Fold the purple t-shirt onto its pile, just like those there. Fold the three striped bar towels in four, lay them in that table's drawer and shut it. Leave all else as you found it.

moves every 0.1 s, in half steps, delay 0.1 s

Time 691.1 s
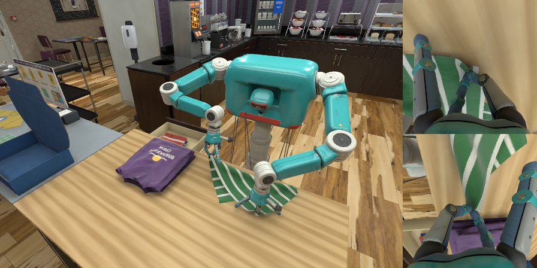C533 R510671455495599489405492471000t500496621i596500608m500509622r405500610e457609506 L556696390500600499479499402000t500502624i586500617m500496627r414500616e624623405

Lr506500503
Lr506500503
hold
Lr505500502
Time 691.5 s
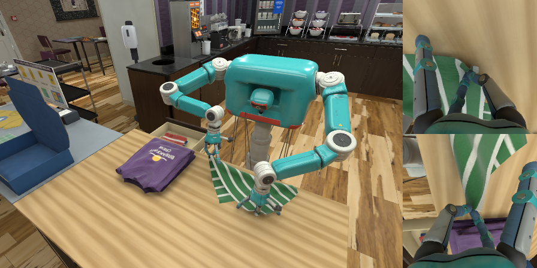C533 R510671455495599489405492471000t500496621i596500608m500509622r405500610e457609506 L556696390500600499479499402000t500502624i585500617m500496627r422500621e624623405

hold
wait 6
L505494501
L505484501502502499500
L506470499501502502500m500540465
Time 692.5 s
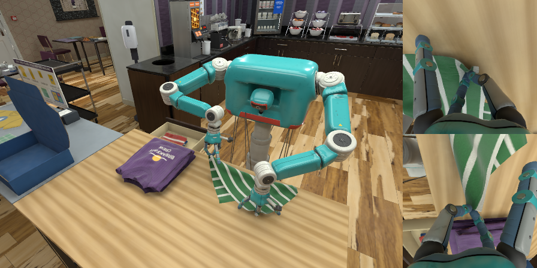C533 R510671455495599489405492471000t500496621i596500608m500509622r405500610e457609506 L557695390500600499479500402000t500501624i585500617m500495627r425500622e625622404

R501496502 L506460499499502503500
L506458499498504501500
L504460500498506501500
L503462498498506501500t500501499i501500499m500503497r497500499
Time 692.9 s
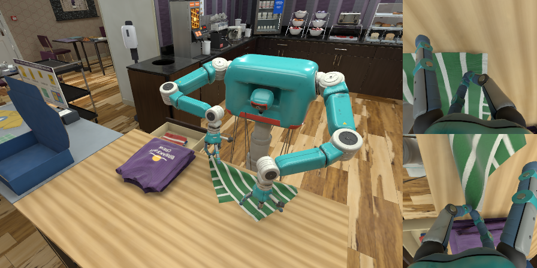C533 R510670455495599489405492471000t500496621i596500608m500509622r405500610e457609506 L557688389499600499476499403000t500501624i585500617m500495627r425500622e628618402

L502466496498506501500t500502499i505500496m500502496r489500495
L502474496498504501500i507500494r486500492
L502480499498502501500t500492495i506500495m500515490r488500492
Lt500485491i495500503m500523484r502500501
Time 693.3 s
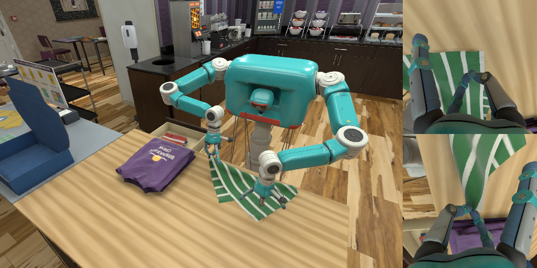C533 R510670455495599489405492471000t500496621i596500608m500509622r405500610e457609506 L558682388498600498473497404000t500504623i589500614m500494625r414500616e629615401

L503494501t500490494i494500504m500517489
Lt500497498m500508495
Lt500499499i495500503m500506497r505500503
Lt500499499i499500501r499500499
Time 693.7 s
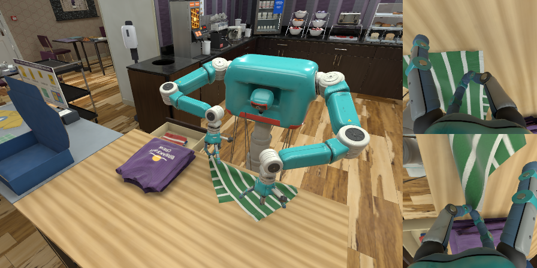C533 R510670455495599489405492471000t500496621i596500608m500509622r405500610e457609506 L558681388498600498472497404000t500503623i584500617m500494625r417500618e629615401

Lt500498498i502500499m500507496r496500498
L498500501t500499498i504500498m500505496r495500497
L497504499t500506500i506500496m500497498r494500496
L495508499500498500500t500516501i509500494m500486500r492500494
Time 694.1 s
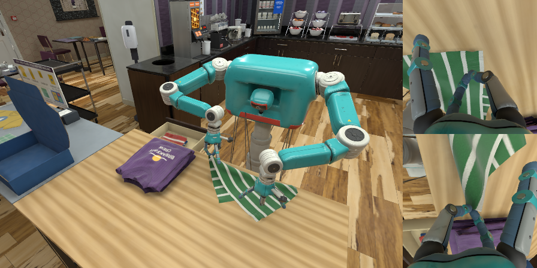C533 R510671455495599489405492471000t500496621i596500608m500509622r405500610e457609506 L558682388498600498473497404000t500505622i587500616m500494623r413500616e629615401

L493512500502496499500t500515500i509500493m500482500r491500493
L492514498502494499500t500514500
L494516497502494499500t500507500
L495516499501496497500
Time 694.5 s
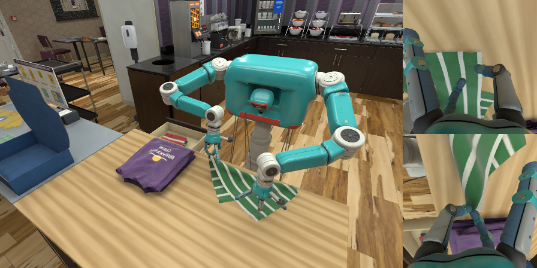C533 R510671455495599489405492471000t500496621i596500608m500509622r405500610e457609506 L556685387499600499476499403032t500523623i596500609m500478623r405500609e626617402

L496516500501496497500m500499500r499500499
L497516499500496500500
L500516500500496500500t500499500m500501500
L501516502
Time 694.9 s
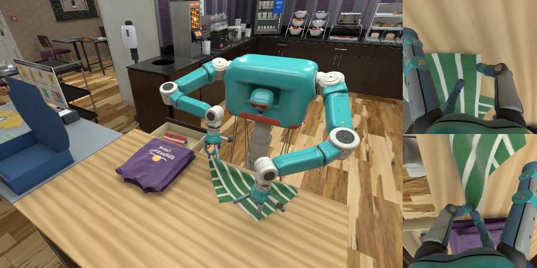C533 R510671455495599489405492471000t500496621i596500608m500509622r405500610e457609506 L555689387500600499479500402034t500523623i596500609m500477623r404500609e624619403

L501516502
L501516502
L500516500
L501512502
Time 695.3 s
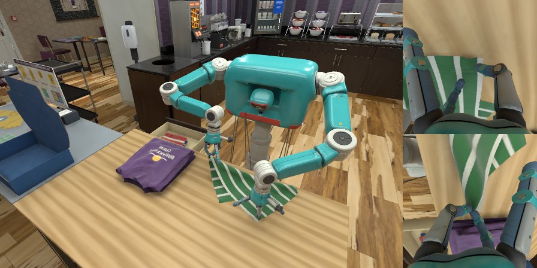C533 R510671455495599489405492471000t500496621i596500608m500509622r405500610e457609506 L555694387500600499479500402032t500522623i596500609m500477623r404500608e623621404

L501508502
L501504502
hold
L501498502
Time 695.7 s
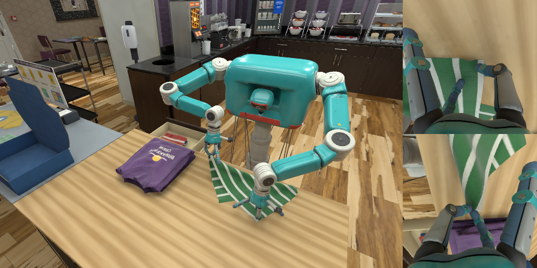C533 R510671455495599489405492471000t500496621i596500608m500509622r405500610e457609506 L555695387500600499479499402032t500522623i596500609m500477623r404500608e622622405

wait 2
L500500500
L500502500503500501500
L501504502
L501504502
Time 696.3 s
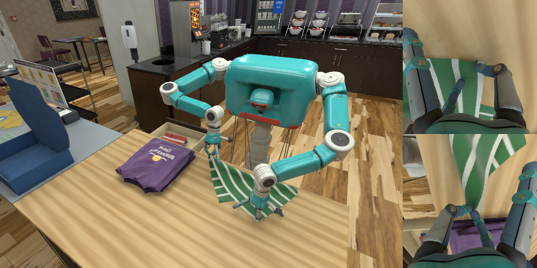C533 R510671455495599489405492471000t500496621i596500608m500509622r405500610e457609506 L555696387500600501479501402032t500522623i596500609m500477623r404500608e622622405

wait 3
L501498502
L501502502
L501506502
L501508502
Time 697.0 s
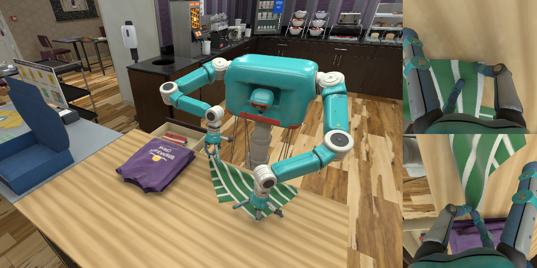C533 R510670455494599489405492471000t500496621i596500608m500509622r405500610e457609506 L555697387500600500479500402031t500522623i596500609m500477623r404500608e622623405

L501506502500498500500
hold
Lt500501501
hold
Lt500502501
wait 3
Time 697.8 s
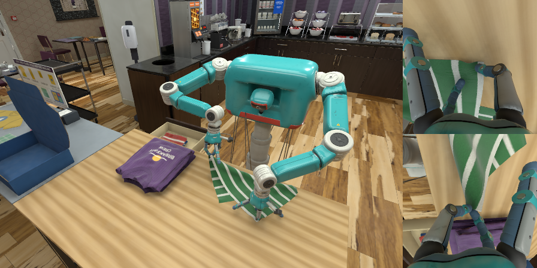C533 R510670455494599489405492471000t500496621i596500608m500509622r405500610e457609506 L555697387500600500480500402031t500522623i596500609m500478623r404500608e622623405

hold
Lt500503501
hold
Lt500503502m500499501
hold
Lt500496501m500504501
Lt500495500m500505500
Lt500494500m500506500
L502506503t500495500m500506500
Lt500496500m500505500
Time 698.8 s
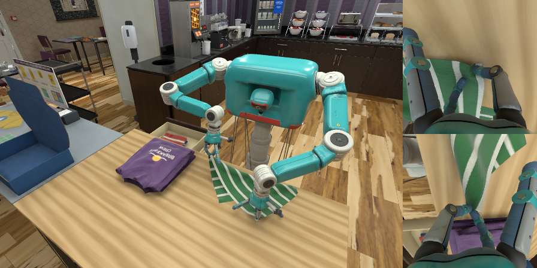C533 R510670455495599489405492471000t500496621i596500608m500509622r405500610e457609506 L555697386500600500480500402018t500515623i596500609m500483623r404500608e622623405

Lt500496500m500505500
Lt500496500m500505500
Lt500496500m500505500
L502506503t500496500m500504500
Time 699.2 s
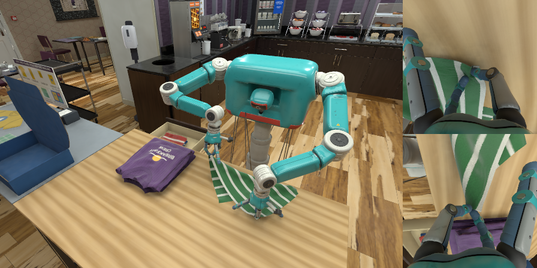C533 R510670455495599489405492471000t500496621i596500608m500509622r405500610e457609506 L555697387500600500480500402007t500510623i596500609m500489623r404500608e622623405

Lt500496500m500504500
Lt500497501m500504501
Lt500497501m500504501
Lt500496500
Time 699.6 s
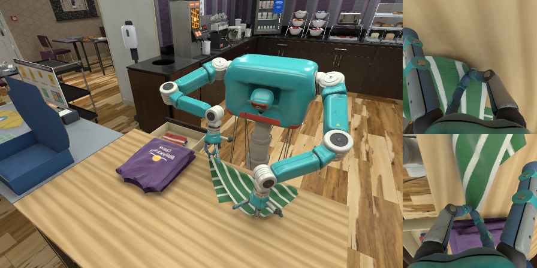C533 R510670455494599489405492471000t500496621i596500608m500509622r405500610e457609506 L555697387500600500480500402000t500506623i596500609m500493624r404500608e622623405

L503508501t500498499m500503499
Lt500489493i499500501m500516490r502500502
L504508502t500480486i496500503m500528479r505500504
L504506502t500475481i494500505m500535470r505500504
Li495500504m500534470r505500504
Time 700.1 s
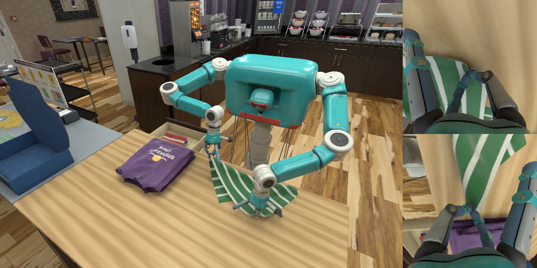C533 R510670455495599489405492471000t500496621i596500608m500509622r405500610e457609506 L555697387500600500480500402000t500506623i593500612m500493624r408500612e622623405

Li495500504r505500504
Li495500504r505500504
Li494500504r506500504
L503506501r506500504
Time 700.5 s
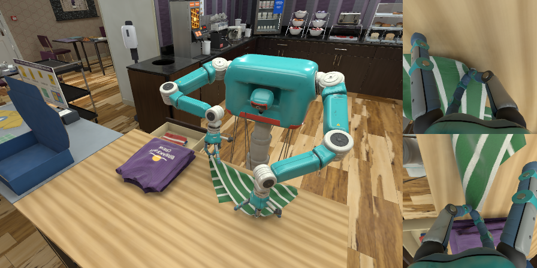C533 R510670455495599489405492471000t500496621i596500608m500509622r405500610e457609506 L555697387500600500480500402000t500505623i587500616m500494624r413500616e622623405

hold
Li496500502r504500503
Li496500502
Li496500502r501500500
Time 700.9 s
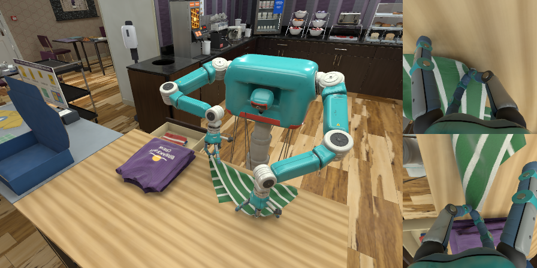C533 R510670455495599489405492471000t500496621i596500608m500509622r405500610e457609506 L555697387500600500480500402000t500505623i582500619m500493624r418500619e622623405

Li496500502r498500498
Li496500502
Li496500502
hold
hold
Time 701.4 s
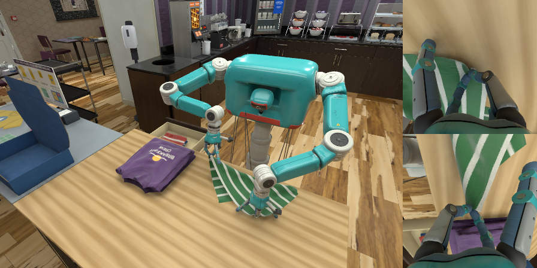C533 R510670455495599489405492471000t500496621i596500608m500509622r405500610e457609506 L555697387500600500480500402000t500505623i576500622m500493624r420500620e622623405

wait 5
R499494498 L505492501
R498488497498498501500 L508474502500502500500
R497482495 L508454502
R496476493498496501500 L508442502
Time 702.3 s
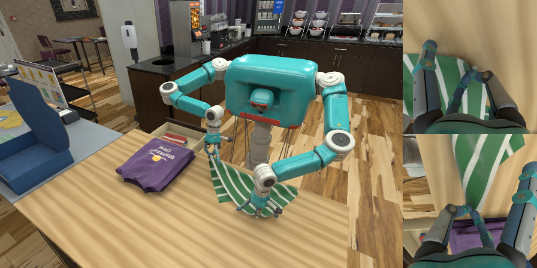C533 R509669455494599488405491471000t500496621i596500608m500509622r405500610e457608506 L556694387500600501479500402000t500505623i576500622m500494624r420500620e624620404

R494472490498492501500 L509438499497504499500
R493470488498488501500 L510438497496506500500
R493466483498486504500 L510438497497506502500
R492460482498486504500 L511438496495508503500
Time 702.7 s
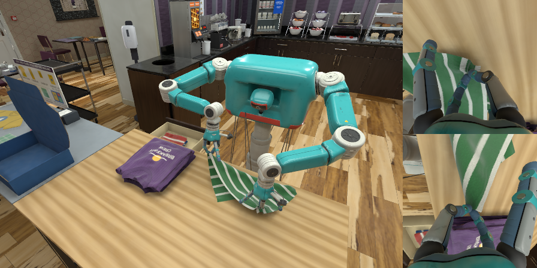C533 R508664452494599487407490465000t500496621i596500608m500509622r405500610e456604505 L558681386499600498477498403000t500505623i576500622m500494624r420500620e629614400

R491458480498484504500 L514440496495508503500
R488456479499484505500 L513440495495508503500
R487454478499484505500 L513440495497508502500
R488454477498484504500 L515440494496508500500
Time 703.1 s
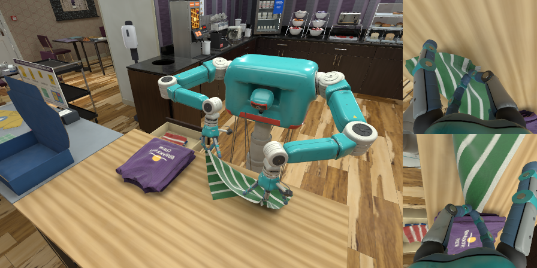C533 R505655447492599485412486454000t500496621i596500608m500509622r405500610e456598504 L560668385497600495471494405000t500505623i576500622m500494624r420500620e634607398

R488456477498486504500 L515438494494508501500
R489456478499486505500 L515440494495508503500
R488454477499484505500 L515440494495506503500
R488456477499482505500 L514438492494506501500
